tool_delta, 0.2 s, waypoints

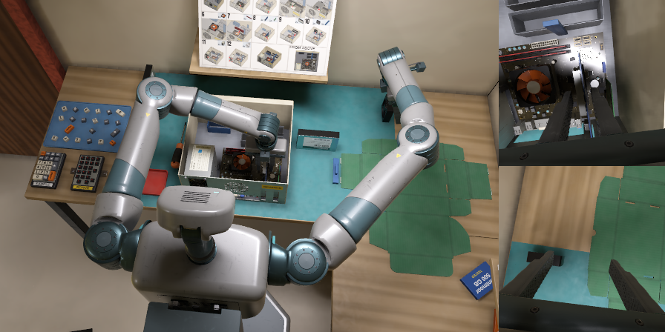R 506 1383 927, 34 94 -3, -10 0 -100, 96. L 38 1464 740, 0 100 0, 99 0 -10, 32. Base. Camera 2401, -1 89 45, 100 1 0

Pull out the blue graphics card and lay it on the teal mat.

R500500500500500500500 L500500500500500500468 B500500500
